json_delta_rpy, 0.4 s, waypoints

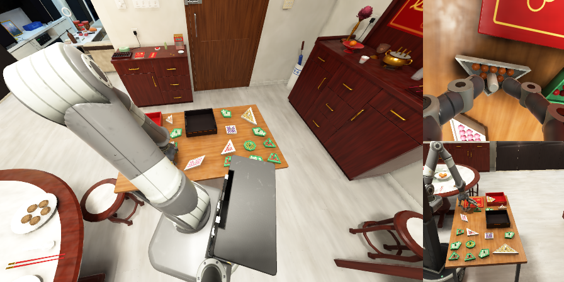R 297 -254 48, 5 -8 -100, 51 -86 9, 21, tips 0 -23 176, 30 124 157, 0 21 178, -30 124 157. Base. Head -76 53. Camera -42 85 812, 15 -58 -80, -97 -25 0

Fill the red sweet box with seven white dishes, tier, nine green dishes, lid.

{"arm": {"position": {"x": 0.1, "y": 0.0, "z": 0.2}, "grip": 0.06, "thumb": {"thumb_x": 0.0, "thumb_y": 6.8, "thumb_z": 0.0}, "index": {"index_x": 0.0, "index_y": -0.1, "index_z": 0.1}, "middle": {"middle_x": 0.0, "middle_y": -7.4, "middle_z": 0.0}, "ring": {"ring_x": 0.0, "ring_y": -0.3, "ring_z": 0.8}}, "base": {"forward": 0.1, "left": 0.0, "turn_left": 0.0}}
